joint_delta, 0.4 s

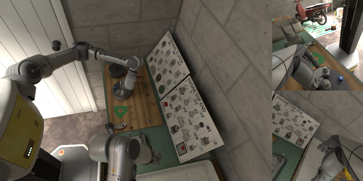R joints 78 53 -53 118 -118 96 -105, 554 -96 344, 0 0 -100, 100 0 0, 104, tips 9 -10 133, 25 112 135, 7 113 135, -11 113 131. L joints 29 60 -29 94 103 -98 -58, 482 400 90, -37 12 -92, 9 99 9, 18, tips 15 -27 134, 16 -75 135, 7 -48 70, -11 -45 63. Torso joints 767. Base. Camera 511 -262 1041, 6 57 -82, 100 -7 2

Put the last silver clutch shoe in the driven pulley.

R500501500500500499499500 L517511512567529494576501t499500500i500500500m500500505r500502508 B500500500
